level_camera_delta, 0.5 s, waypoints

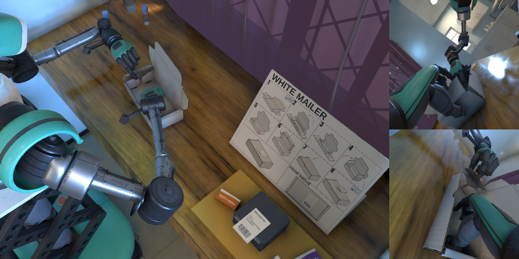R -138 1169 846, 22 97 13, -41 -3 91, 44, tips 7 6 123, 13 85 125, 6 44 73, -10 40 65, -21 40 58. L -216 1116 962, 56 64 -53, -18 72 67, 51, tips 15 1 124, 15 -87 125, 6 -44 72, -10 -39 62, -22 -39 56. Base. Camera 1185, 0 84 55, 100 0 0

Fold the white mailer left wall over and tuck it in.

R501516497499500502499t508502501i501501500m500500500r500500500l501500499 L510501487506499504478t500488501i500511500m500500500r500498501l500500502 B500500500
